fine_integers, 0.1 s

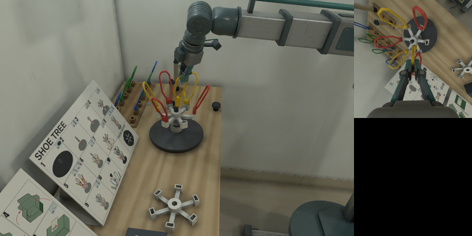R 750 1 315, 22 -29 -93, -56 74 -37, 5. Base. Camera 652 834 749, 12 -80 -59, -99 -14 -1
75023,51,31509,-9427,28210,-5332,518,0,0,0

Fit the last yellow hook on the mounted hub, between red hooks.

72523,2726,27709,-8431,28540,-5553,0,-3,-2,0
